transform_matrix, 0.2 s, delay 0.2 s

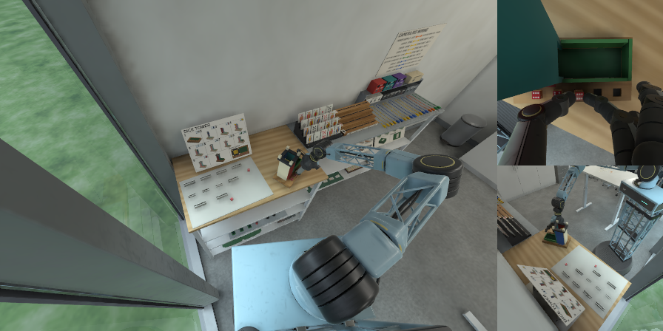R 717 -212 55, 22 19 -96, 67 -74 1, 12, tips 0 -20 175, 30 105 171, 0 15 178, -30 105 171. Camera 14 196 1080, 60 -6 -80, -10 -100 0
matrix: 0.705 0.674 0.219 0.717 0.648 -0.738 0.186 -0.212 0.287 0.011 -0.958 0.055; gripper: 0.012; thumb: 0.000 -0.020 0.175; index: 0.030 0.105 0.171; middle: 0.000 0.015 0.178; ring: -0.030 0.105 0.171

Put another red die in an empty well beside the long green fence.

matrix: 0.706 0.674 0.219 0.717 0.648 -0.739 0.185 -0.212 0.286 0.011 -0.958 0.059; gripper: 0.000; thumb: 0.000 -0.016 0.174; middle: 0.000 0.009 0.175
